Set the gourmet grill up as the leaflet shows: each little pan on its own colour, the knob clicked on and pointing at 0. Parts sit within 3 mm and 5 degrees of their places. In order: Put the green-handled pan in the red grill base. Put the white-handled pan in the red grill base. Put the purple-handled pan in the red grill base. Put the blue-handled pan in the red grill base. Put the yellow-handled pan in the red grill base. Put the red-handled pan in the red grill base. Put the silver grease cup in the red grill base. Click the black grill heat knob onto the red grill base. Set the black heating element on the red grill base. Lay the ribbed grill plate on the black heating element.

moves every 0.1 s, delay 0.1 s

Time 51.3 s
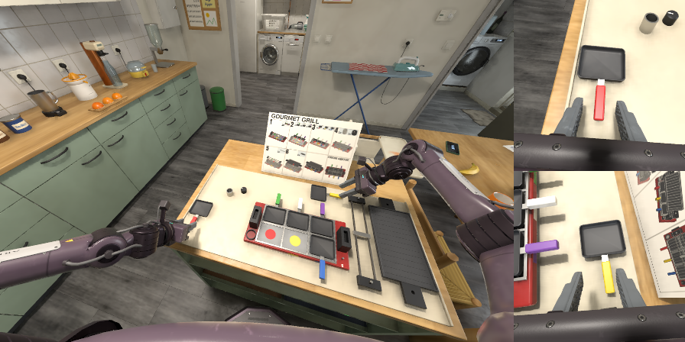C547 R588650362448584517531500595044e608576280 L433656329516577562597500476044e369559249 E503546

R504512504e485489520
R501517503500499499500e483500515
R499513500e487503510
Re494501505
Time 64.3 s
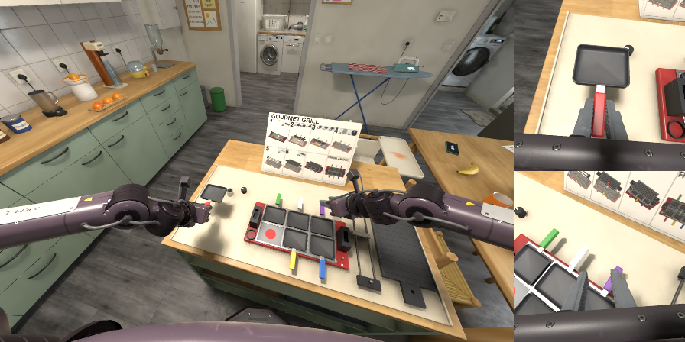C547 R561635340476577559593500538030e628550249 L456635334515578561597501475015e375557269 E503546

L552499483498500500500e553503563
L550499478e561504557
L548499473499500500500e568504550
L546500468e579492544
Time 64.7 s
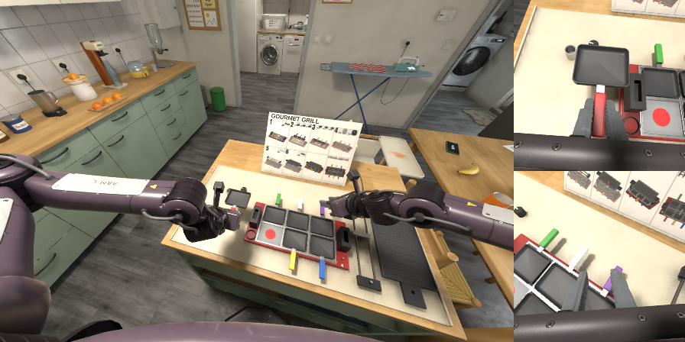C547 R561634339476577559593500538030e628550249 L480635327515579559597500475015e397557297 E503546

Re499499503 L542501464499500500500e588477532
L539504463498501501500e590471520
L534510464e586474506
L526521473e570482497
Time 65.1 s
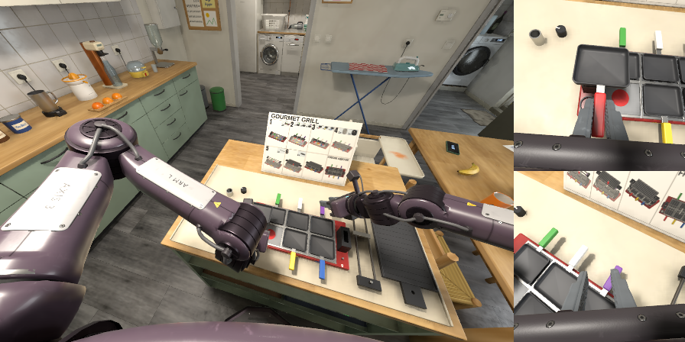C547 R561635339475577559592500538030e628550249 L499636312516580558596500473015e435549311 E503546

L515533482e552493493
L506533491e530505495
L500527497e512513499
L498516498
